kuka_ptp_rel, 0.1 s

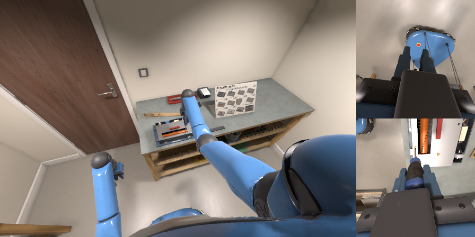R joints 2 41 61 0 -102 -101, 664 -241 1063, 0 -1 -100, 99 15 0, 30. L joints 3 -2 114 0 -112 -3, 415 235 1005, 0 0 -100, 0 -100 0, 22. Torso joints 844. Base. Head -16 49. Camera 106 -21 1766, 63 -18 -76, -28 -96 0

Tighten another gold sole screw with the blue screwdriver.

R: PTP_REL {A1 -0.03, A2 -0.04, A3 -0.55, A4 -0.02, A5 0.51, A6 1.64}
R: GRIP(0.1)
